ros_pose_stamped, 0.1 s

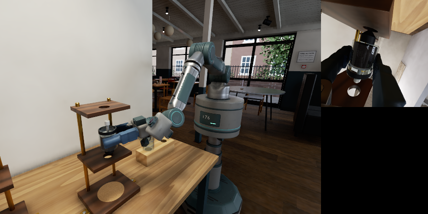R 931 -38 231, 93 -35 -15, 35 94 0, 55. Camera 1161 359 456, -76 -61 -25, -63 78 1
pose: {position: {x: 0.9308, y: -0.0383, z: 0.2310}, orientation: {x: 0.133, y: 0.746, z: -0.117, w: 0.642}}
gripper: {position: 0.0555}

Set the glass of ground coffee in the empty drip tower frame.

pose: {position: {x: 0.9352, y: -0.0400, z: 0.2173}, orientation: {x: 0.132, y: 0.746, z: -0.117, w: 0.643}}
gripper: {position: 0.0457}
